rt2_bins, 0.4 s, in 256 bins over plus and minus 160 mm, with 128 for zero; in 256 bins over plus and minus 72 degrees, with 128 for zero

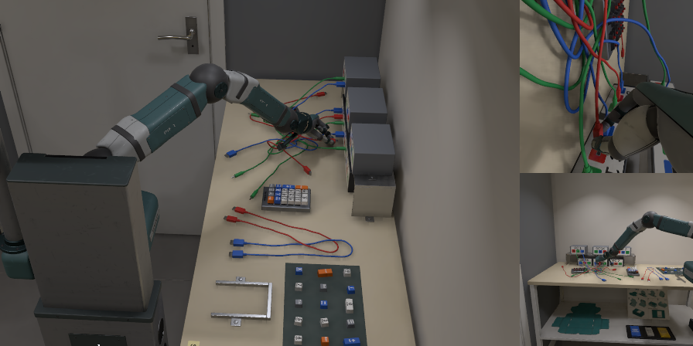R 622 -551 37, 4 -75 -66, 100 2 4, 3, tips 14 35 124, 16 60 125, 6 45 63. Base. Camera -1096 -426 1184, 80 5 -60, 6 -100 0

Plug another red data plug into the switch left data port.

0 128 128 128 128 128 128 255 128 125 129 128 130 129 128 128 128 128 128 128
